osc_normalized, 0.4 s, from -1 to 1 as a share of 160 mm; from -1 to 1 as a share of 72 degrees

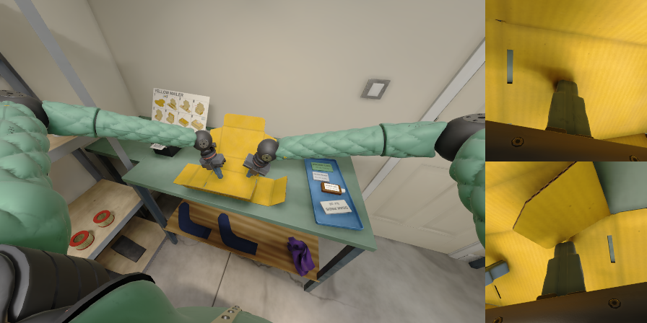R 671 159 872, 13 39 -91, 3 -92 -39, 0. L 637 298 855, -1 -31 -95, -1 -95 31, 0. Base. Head 17 41. Camera 141 27 1445, 71 22 -67, 29 -96 0

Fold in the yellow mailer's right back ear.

[-0.281, -0.063, 0.046, -0.034, 0.058, 0.025, 1.00, -0.002, 0.001, 0.001, 0.000, 0.000, 0.000, 1.00, 0.000, 0.000, 0.000, 0.000, 0.000]
